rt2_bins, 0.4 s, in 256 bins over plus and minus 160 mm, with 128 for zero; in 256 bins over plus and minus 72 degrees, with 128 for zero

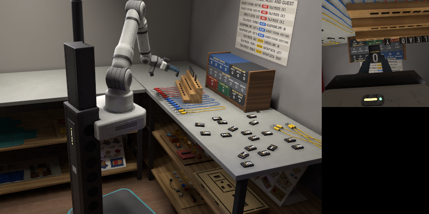R 610 192 203, 83 -42 -38, 45 89 1, 31. Base. Camera -767 -1409 796, 57 73 -38, 79 -61 3

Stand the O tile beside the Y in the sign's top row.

0 128 128 128 128 128 128 205 129 129 126
